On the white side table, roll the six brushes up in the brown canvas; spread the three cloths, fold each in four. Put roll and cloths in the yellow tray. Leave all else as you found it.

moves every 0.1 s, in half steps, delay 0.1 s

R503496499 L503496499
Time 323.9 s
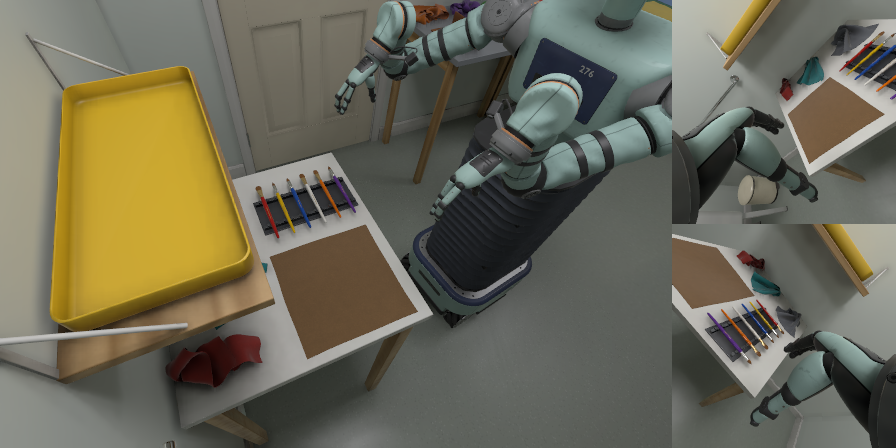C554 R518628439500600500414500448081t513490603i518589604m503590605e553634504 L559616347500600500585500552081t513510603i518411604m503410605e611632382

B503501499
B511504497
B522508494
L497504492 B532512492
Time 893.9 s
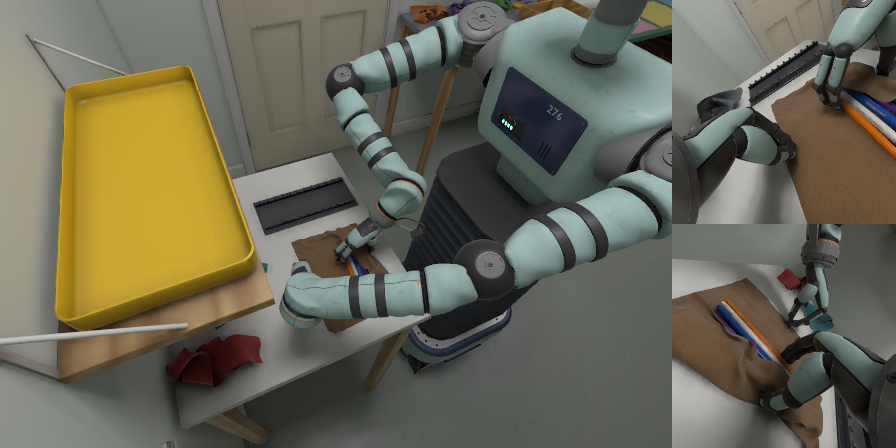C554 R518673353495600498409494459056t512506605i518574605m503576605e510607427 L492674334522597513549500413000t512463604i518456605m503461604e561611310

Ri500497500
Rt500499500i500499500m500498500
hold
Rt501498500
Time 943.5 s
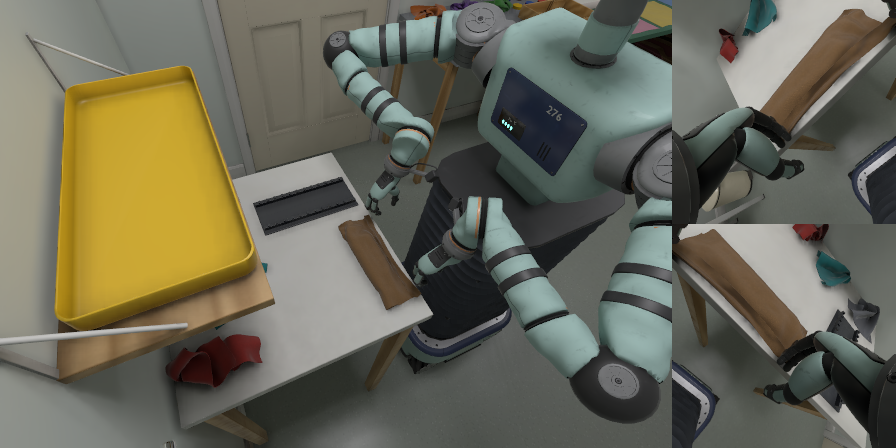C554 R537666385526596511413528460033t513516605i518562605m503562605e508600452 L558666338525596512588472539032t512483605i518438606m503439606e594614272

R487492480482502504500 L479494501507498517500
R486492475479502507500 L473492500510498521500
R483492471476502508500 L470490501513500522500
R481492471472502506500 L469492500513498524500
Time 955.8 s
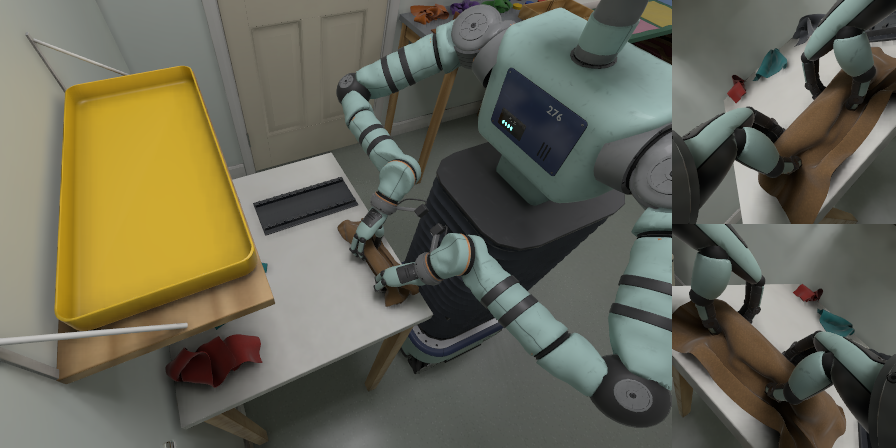C554 R525674356508598482418496443023t513520604i518556605m503555605e516624448 L536673335493598519597502523016t513477604i518447605m503449606e606625272

R500498500501498503500 L502498501497502501500
R500498500503498504500 L502498501496504500500
R502500501504496502500
R502500501502496501500 L499500502496504498500
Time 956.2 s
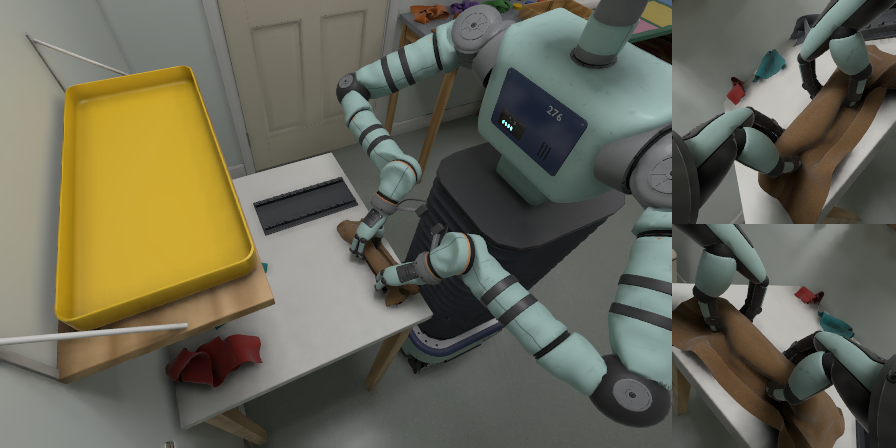C554 R525673356506598484419495441023t513520604i518556605m503555605e516623447 L536673335494598516598503521015t514477605i518448605m503450606e605624272

R502498501502496501500 L499500502496504500500
R502498501504496502500 L502498501497504501500e494492499
R502500501503496504500 L502498501498504499500
R502500501503494504500 L502498501496504498500
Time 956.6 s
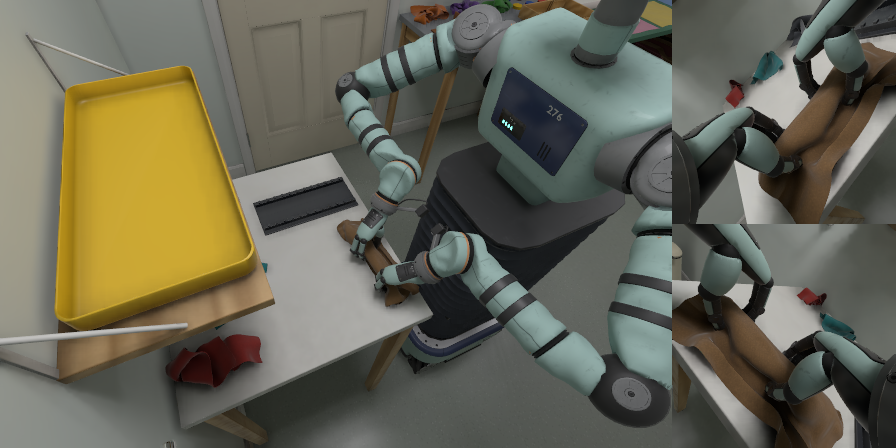C554 R525673356506599486421496439023t513520604i518557605m503555605e516622447 L536673335495599514598503518015t514477605i518448605m503451606e604623271

L501498503496506500500t499494499
R502498501502496501500 L501498503496506500500t499493498
R502498501504494502500 L502498501496504498500
R502498501504494502500 L502500501498504499500
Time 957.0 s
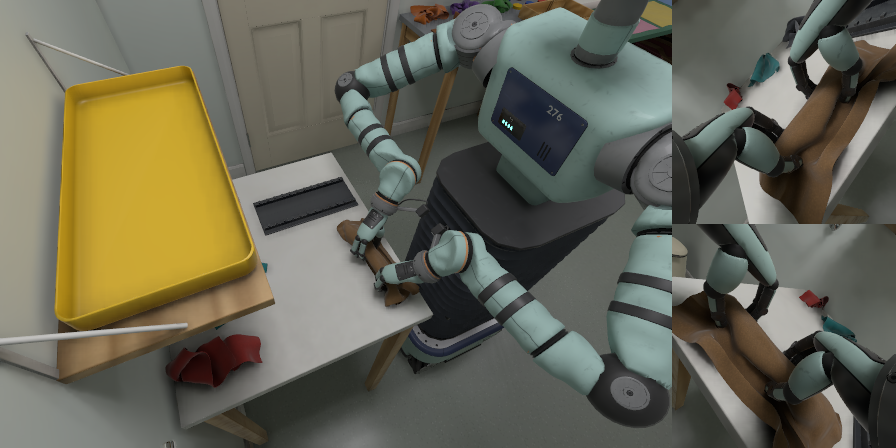C554 R525673356505599488424496436023t514520604i518557605m503555604e515622446 L536673335496599511599503514015t514477605i517448605m503451606e603622271

R503498499504496502500 L502500501498504499500t498495499
R503500499502496501500 L502498501496504498500t498494499
R502500501502496501500 L499498502496504498500
R502498501502496501500 L499498502497504501500t499493498m500505498
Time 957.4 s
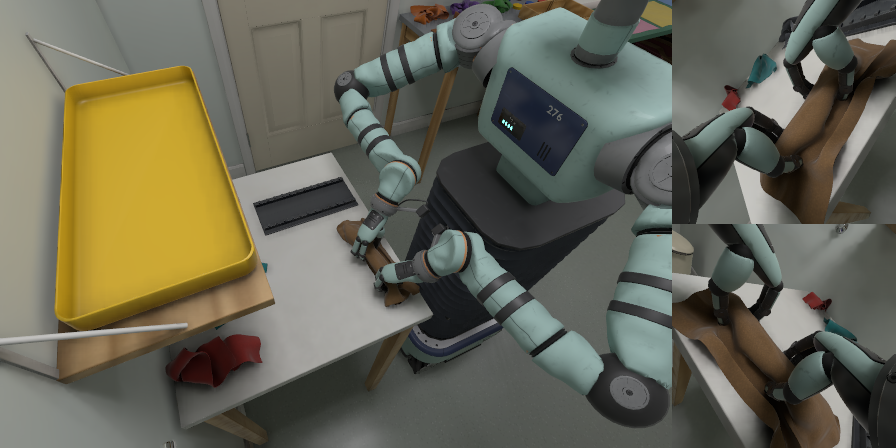C554 R525674356504599490426496433023t514520604i518557605m503555604e515621445 L536673335497600510599502511015t515477605i517447605m503451606e602622271

R502498501502496501500 L502498501497504501500
R502498501502496501500 L502498501498504499500
R502500501502496501500
R502500501504496500500e495488493 L501500503498502499500
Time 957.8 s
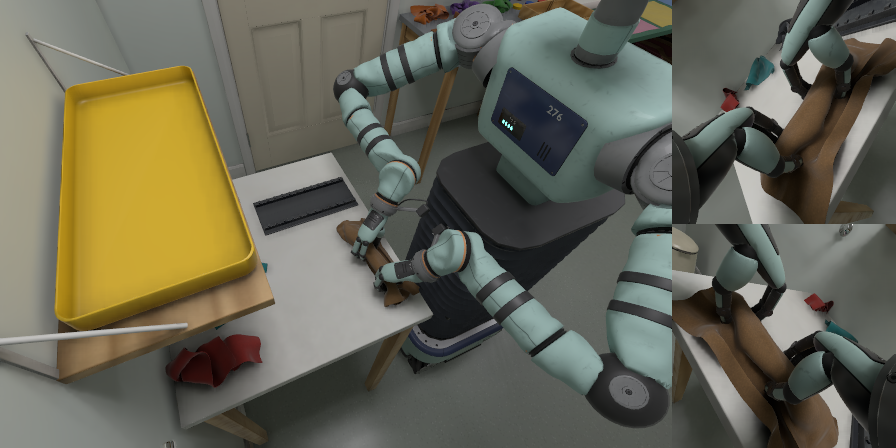C554 R525673356503600492428496431023t514520604i518558605m503554604e514620445 L536673335498600508600502508015t515477604i517447605m503452606e602621271

L502500501499504497500
R502498501503498499500
R502498501504498497500 L502500501498502499500
L501500503498502499500
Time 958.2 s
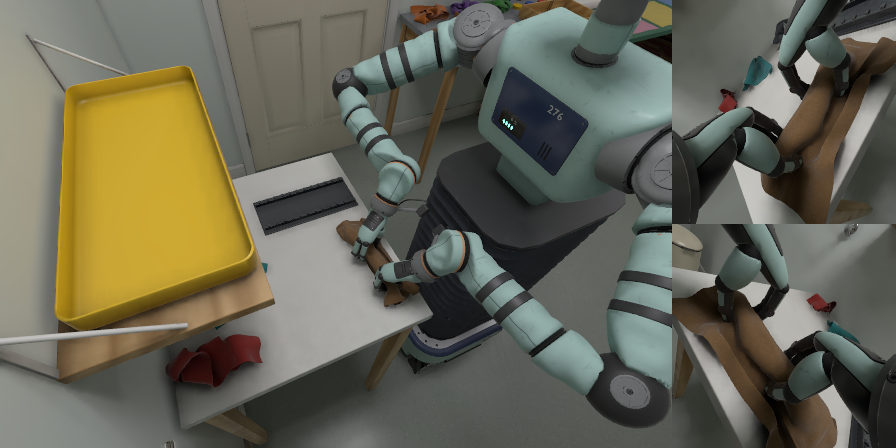C554 R525673356504600494429499430023t514520604i518558605m503554604e513618444 L536673335499600508600501506015t515477604i517447605m503452606e601620271

R502500501501498498500
L502500501t498493499
hold
hold
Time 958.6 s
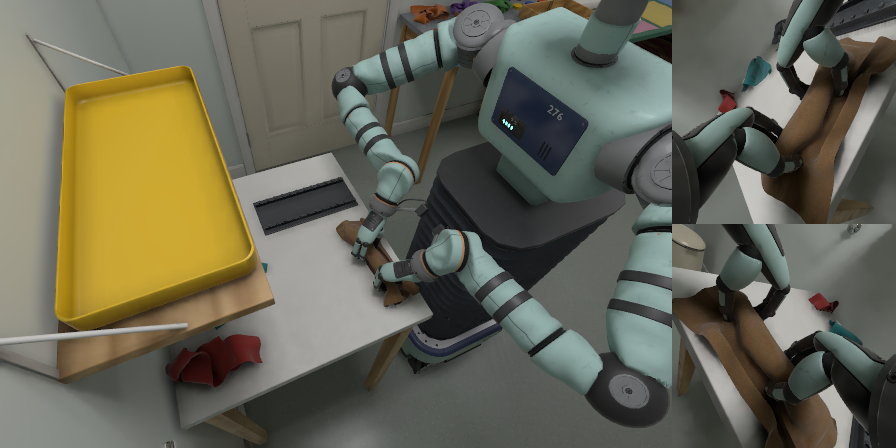C554 R525673356505600495429500429024t514520604i518558605m503554604e513618444 L536673335499600507600500506015t515477605i517447605m503452606e601620271

hold
Li500503499
hold
hold
hold
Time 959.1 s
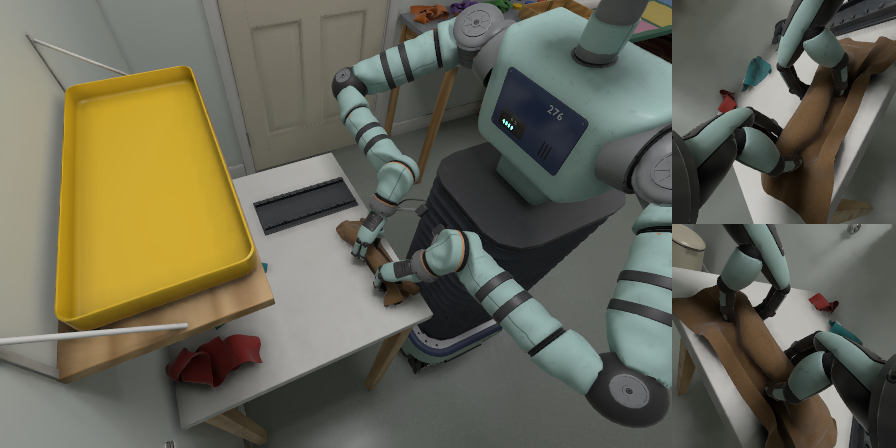C554 R525673356505600495429500429024t514520604i518558605m503554604e513618444 L536673335499600507600500506014t515477605i517447605m503452606e601620271

hold
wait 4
R502498501 L502498501
R502496501
R500494500 L500494500
